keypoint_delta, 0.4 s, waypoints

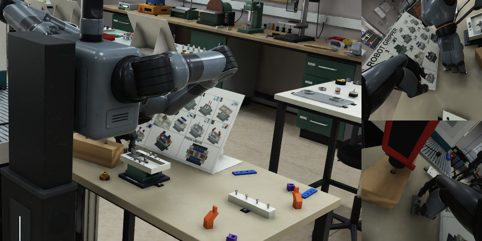R -144 697 1895, 0 100 0, -76 0 66, 15, tips 17 24 123, 25 68 125, 6 44 75, -13 40 67. L -168 578 2023, 0 100 0, -100 0 7, 19, tips 17 -29 123, 25 -64 125, 6 -64 125, -13 -41 67. Base. Camera 734, 2 29 96, 100 -8 0

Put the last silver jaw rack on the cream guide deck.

R501506499496500504502500498t500500500i500500500m500500500r500500500 L500500500495500500504500499t500500500i500499500m500500500r500500500 B500500500
